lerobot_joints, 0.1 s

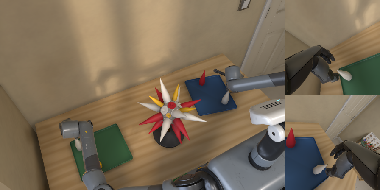R joints 72 88 -98 117 52 -79 127, 531 -417 163, -1 0 -100, 34 -94 0, 44, tips 17 17 123, 26 77 125, 6 77 125, -13 40 67. L joints 35 67 -37 77 60 -50 26, 673 493 162, 1 -1 -100, -99 -17 0, 44, tips 16 -16 124, 26 -77 125, 6 -78 125, -13 -40 67. Torso joints 734. Base. Camera -67 445 1253, 56 -27 -78, -47 -88 -3
{"right_j1.pos": 71.9, "right_j2.pos": 87.7, "right_j3.pos": -97.6, "right_j4.pos": 117.5, "right_j5.pos": 51.6, "right_j6.pos": -78.7, "right_j7.pos": 127.3, "right_grip.pos": 45, "right_thumb_x.pos": 16.9, "right_thumb_y.pos": 16.7, "right_thumb_z.pos": 123.3, "right_index_x.pos": 26.2, "right_index_y.pos": 76.6, "right_index_z.pos": 124.7, "right_middle_x.pos": 5.6, "right_middle_y.pos": 77.1, "right_middle_z.pos": 124.7, "right_ring_x.pos": -13.1, "right_ring_y.pos": 40.2, "right_ring_z.pos": 66.7, "left_j1.pos": 35.0, "left_j2.pos": 67.2, "left_j3.pos": -36.6, "left_j4.pos": 76.6, "left_j5.pos": 59.7, "left_j6.pos": -49.9, "left_j7.pos": 26.3, "left_grip.pos": 46, "left_thumb_x.pos": 16.5, "left_thumb_y.pos": -16.2, "left_thumb_z.pos": 123.6, "left_index_x.pos": 26.3, "left_index_y.pos": -76.8, "left_index_z.pos": 124.6, "left_middle_x.pos": 5.6, "left_middle_y.pos": -77.6, "left_middle_z.pos": 124.8, "left_ring_x.pos": -13.1, "left_ring_y.pos": -40.2, "left_ring_z.pos": 66.7, "t1.pos": 734.4, "forward.pos": 0.0, "left.pos": 0.0, "turn_left.pos": 0.0}

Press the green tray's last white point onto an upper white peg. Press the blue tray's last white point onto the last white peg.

{"right_j1.pos": 69.5, "right_j2.pos": 85.2, "right_j3.pos": -98.3, "right_j4.pos": 115.1, "right_j5.pos": 49.6, "right_j6.pos": -77.0, "right_j7.pos": 128.9, "right_grip.pos": 36, "right_thumb_x.pos": 16.9, "right_thumb_y.pos": 21.7, "right_thumb_z.pos": 123.3, "right_index_x.pos": 26.2, "right_index_y.pos": 71.6, "right_index_z.pos": 124.7, "right_middle_x.pos": 5.6, "right_middle_y.pos": 72.1, "right_middle_z.pos": 124.8, "right_ring_x.pos": -13.1, "right_ring_y.pos": 40.2, "right_ring_z.pos": 66.8, "left_j1.pos": 34.4, "left_j2.pos": 65.0, "left_j3.pos": -37.5, "left_j4.pos": 73.8, "left_j5.pos": 58.7, "left_j6.pos": -47.5, "left_j7.pos": 25.4, "left_grip.pos": 37, "left_thumb_x.pos": 16.5, "left_thumb_y.pos": -21.2, "left_thumb_z.pos": 123.6, "left_index_x.pos": 26.3, "left_index_y.pos": -71.8, "left_index_z.pos": 124.7, "left_middle_x.pos": 5.6, "left_middle_y.pos": -72.6, "left_middle_z.pos": 124.8, "left_ring_x.pos": -13.3, "left_ring_y.pos": -40.3, "left_ring_z.pos": 66.2, "t1.pos": 734.2, "forward.pos": 0.0, "left.pos": 0.0, "turn_left.pos": 0.0}
